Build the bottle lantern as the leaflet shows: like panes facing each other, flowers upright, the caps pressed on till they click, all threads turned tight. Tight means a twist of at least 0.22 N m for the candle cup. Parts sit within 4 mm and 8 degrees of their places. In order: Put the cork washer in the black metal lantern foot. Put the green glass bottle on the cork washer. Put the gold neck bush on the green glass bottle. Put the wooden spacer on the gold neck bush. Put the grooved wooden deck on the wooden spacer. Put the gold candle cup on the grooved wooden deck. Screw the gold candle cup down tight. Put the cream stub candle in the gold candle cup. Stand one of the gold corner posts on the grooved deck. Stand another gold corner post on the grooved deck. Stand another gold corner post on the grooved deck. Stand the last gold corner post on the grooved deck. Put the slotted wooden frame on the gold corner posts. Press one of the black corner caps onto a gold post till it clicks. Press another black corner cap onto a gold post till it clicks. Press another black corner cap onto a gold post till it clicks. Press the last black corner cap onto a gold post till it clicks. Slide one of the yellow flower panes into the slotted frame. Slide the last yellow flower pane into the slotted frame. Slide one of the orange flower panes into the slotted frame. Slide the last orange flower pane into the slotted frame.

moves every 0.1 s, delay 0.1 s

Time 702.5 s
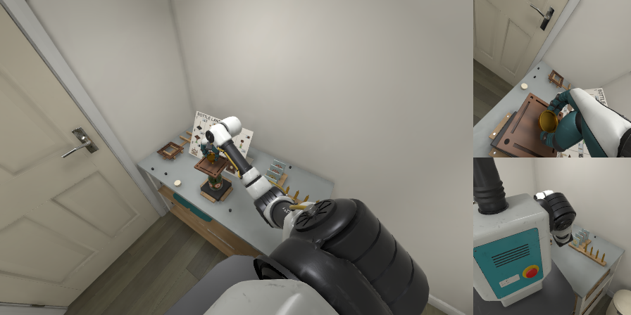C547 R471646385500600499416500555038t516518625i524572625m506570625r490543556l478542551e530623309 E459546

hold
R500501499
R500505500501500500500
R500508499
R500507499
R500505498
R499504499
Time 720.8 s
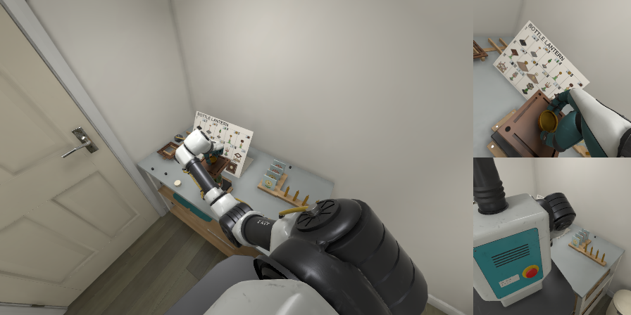C547 R472650385500600500540500592038t516518624i525572625m506571625r490542556l478542551e502625296 E459546

R498498498500544500500
R499498498500545500500
R499498498500544500500
R499498499500544500500
R499498499500535500500
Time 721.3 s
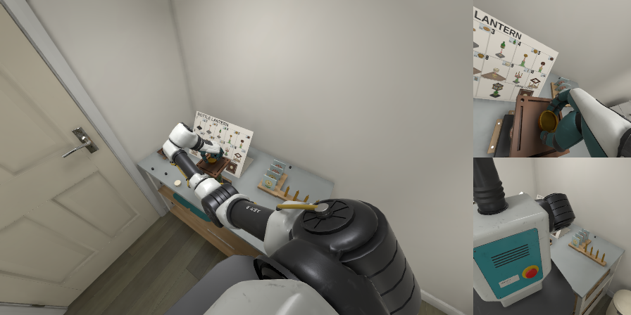C547 R472650385500600500591500542038t515518624i525572625m506571625r490542556l478542551e491611306 E459546

R499497498500520500500
R499498498500507500500
hold
hold
Rt503520496i498489498m500490497r500501500
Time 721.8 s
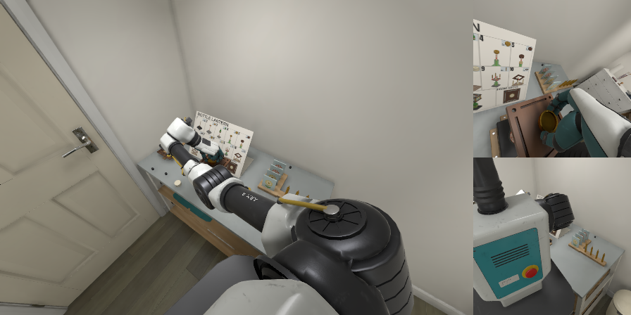C547 R472650385500600500599500512038t515518624i524572625m506571625r490542556l478542551e487601312 E459546

Rt501507499i499496499m500497499r500501500
R500498499t500499500i500501500m500501500r500499500
Rt500497500i500503500m500503500r500499500
Rt500495500i500505500m500505500
Rt500494500i500508500m500509500r500499504l500498504
Rt500497500i500505500m500507500l500499503
Rt501500500m500503500r500499507l501498506
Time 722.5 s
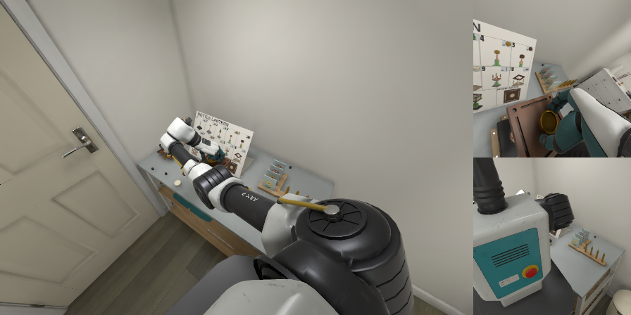C547 R472650385500600500599500512052t515512624i524579625m506579625r490541558l478541553e487601312 E459546

R500498498500497500500t500502500i499500500l500500503
R499498499500483500500r500500504l500500503
R499498499500466500500r500500502l500500502
R500499498500453500500r500500502
R500498497500448500500
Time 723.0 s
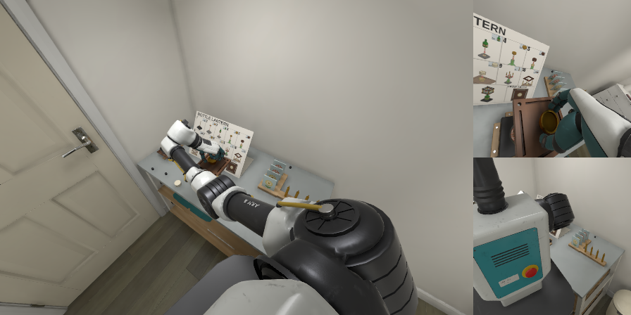C547 R472650385500600499592500539052t515513624i524580625m506580625r490540565l478540558e489608308 E459546

R500498498500445500500l501500501
R500498499501444500500
R500498499501443500500l500499501
R500498499501443500500l500499501
R500498499500444500500
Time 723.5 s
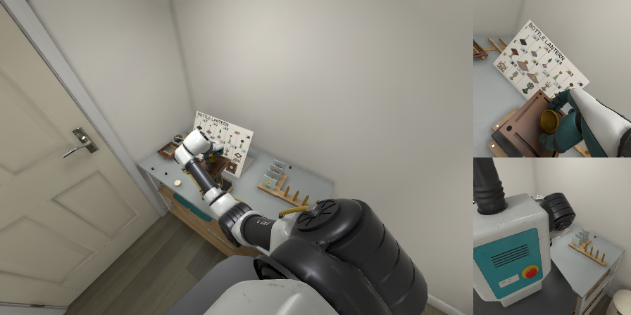C547 R472650385500600500524500597052t515513624i524580625m506580625r490540566l479539559e504625296 E459546

R500498499500444500500
R499498499500444500500
R499498499500443501500
R499498498499444501500
R500498498499443500500
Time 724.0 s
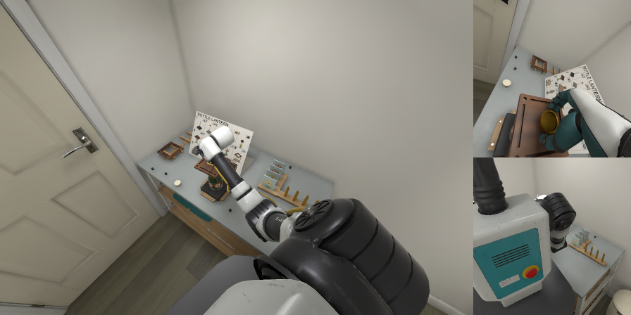C547 R471650385501600501437500577052t515513624i524580625m506580625r490540566l479539560e523628301 E459546

R500498499499443500500
R500498500499443500500
R500498499499443501500
R500498499499444501500
R500497499499449501500
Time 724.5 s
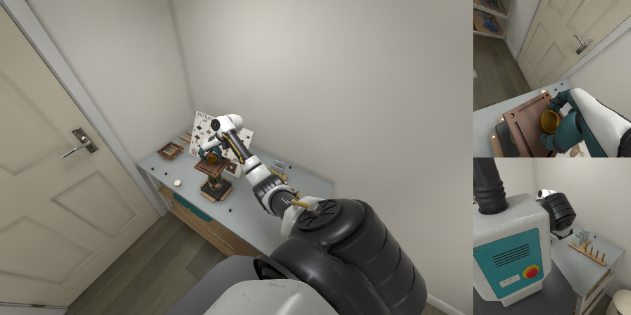C547 R471651385501600501400501495052t515513624i524580625m506580625r490540566l479539560e529617316 E459546

R499497499500458500500
R499497498500464500500
R500497498500470500500
R500497497500481500500
hold
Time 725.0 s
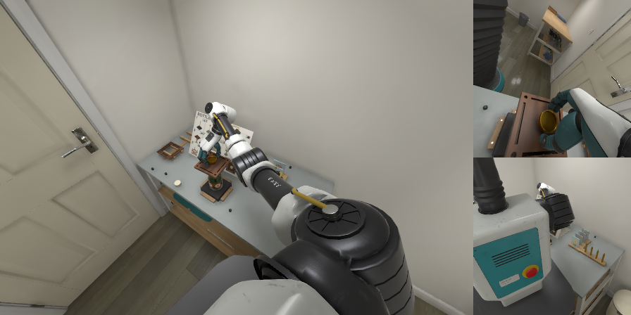C547 R471650385500600500423500436052t515513624i524580625m506580625r490540566l479539560e512599328 E459546

hold
hold
R501498498500500500500t500505500i500495500m500495500
hold
Rt500505500i500495500m500495500
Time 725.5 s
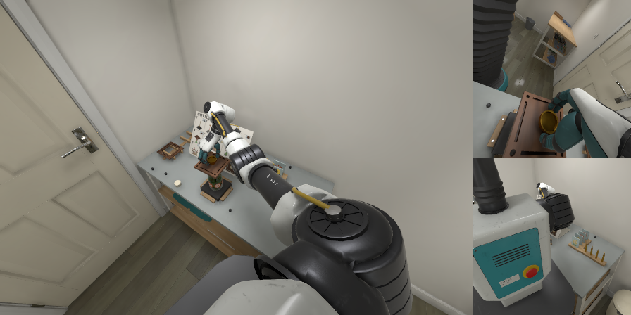C547 R471650385500600500425500434047t515516624i523578625m506578625r490540566l479539560e510596328 E459546

Rt500499500i500495500m500495500
Rt500499500i500495500m500495500
Ri501500500m500495500
Rt500507499i500497499m500498499
Rt501517497i499493498m500494497r500500498l500501498
Rt502526494i498488497m500490496r500500497l501500497
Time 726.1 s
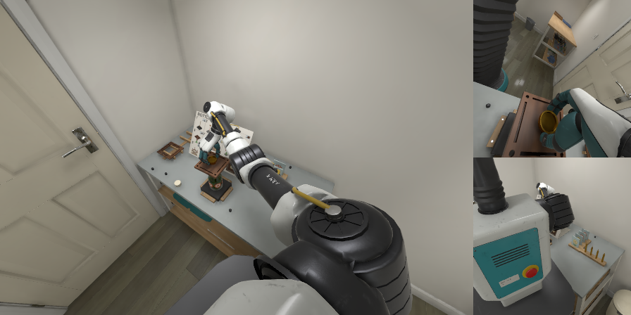C547 R471650385500600500425500434042t515516624i524573625m506572626r490540566l479539560e510596329 E459546

Rt502526494i499488497m500488496l501500497
R500497498501502500500t502526494i499486497m499487496r500500497l501501497
R500497498501513500500r500500497l501500497
R501498498500524500500r500500497l500500498
R501498498500533500500r500500497l500500498
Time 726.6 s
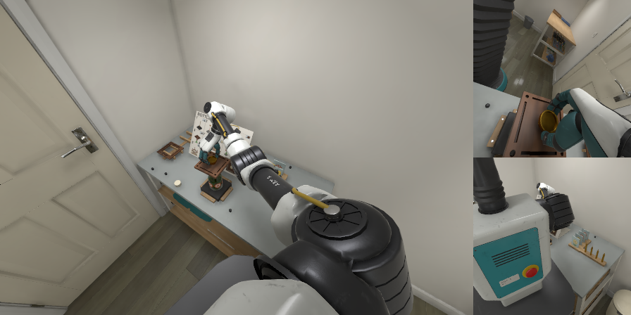C547 R471650385500600500422500438038t515519624i524572625m506571625r490540561l479540555e512599327 E459546

R501498498500538500500
R500498498500542500500t504525494r500501497l500501498
R500498498500543500500
R500498498500544500500
R500498498500544500500r499501499l500501499
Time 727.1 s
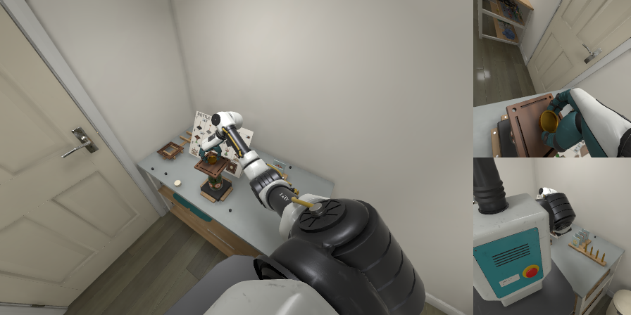C547 R471650385500600500400500495038t514519624i524572625m505572625r490541557l479540552e528615318 E459546

R500498498501544500500
R500498498501544500500
R500498498501544500500t505526494r500501499l500501499
R500498498500544500500
R500498498500544500500
